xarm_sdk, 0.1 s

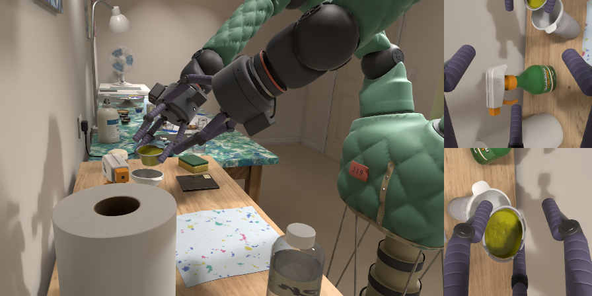R 760 0 189, 62 47 -64, 46 44 77, 59. L 714 124 256, 60 -55 -58, -80 -42 -42, 94. Camera 821 607 372, -32 -90 -28, -94 32 5
right.set_servo_cartesian([759.6, -0.2, 189.1, 129.5, 3.2, 129.8])
right.set_gripper_position(496)
left.set_servo_cartesian([713.9, 124.1, 255.9, -144.1, -43.9, -88.7])
left.set_gripper_position(787)

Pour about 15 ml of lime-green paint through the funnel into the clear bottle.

right.set_servo_cartesian([759.7, -0.1, 189.1, 129.5, 3.2, 129.8])
right.set_gripper_position(465)
left.set_servo_cartesian([714.1, 124.2, 255.8, -144.0, -43.8, -88.8])
